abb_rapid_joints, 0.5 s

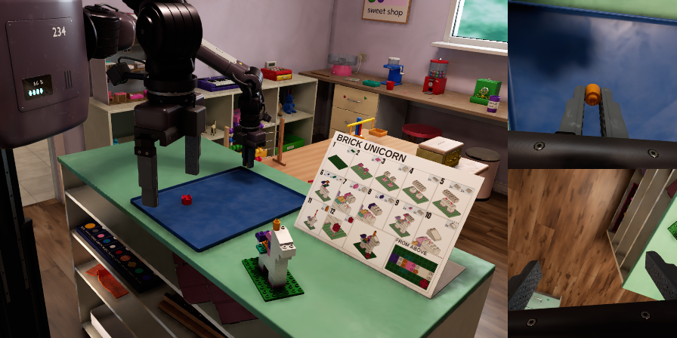R joints 132 30 -122 100 -76 34 154, 488 -153 377, 0 0 -100, 0 100 0, 110. L joints 80 89 -112 72 -58 9 -41, 318 643 87, 0 1 -100, 90 -44 0, 14. Torso joints 874. Base. Camera 786 -667 644, -30 87 -38, 94 34 5
T_ROB_R: MoveAbsJ [132.2,30.0,-121.9,100.0,-75.8,33.7,153.9], vmax, fine, tool0;
T_ROB_R: g_MoveTo 110.0;
T_ROB_L: MoveAbsJ [80.0,89.3,-112.3,72.3,-58.5,8.8,-40.6], vmax, fine, tool0;
T_ROB_L: g_MoveTo 14.5;
Set_torso [874.3];
Set_base [0.0,0.0,0.0];

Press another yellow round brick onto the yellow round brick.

T_ROB_R: MoveAbsJ [132.2,30.0,-121.8,100.0,-75.8,33.6,154.0], vmax, fine, tool0;
T_ROB_L: MoveAbsJ [82.4,87.0,-105.2,89.4,-67.0,-0.5,-22.4], vmax, fine, tool0;
T_ROB_L: g_MoveTo 0.0;
Set_base [0.0,-0.1,0.0];
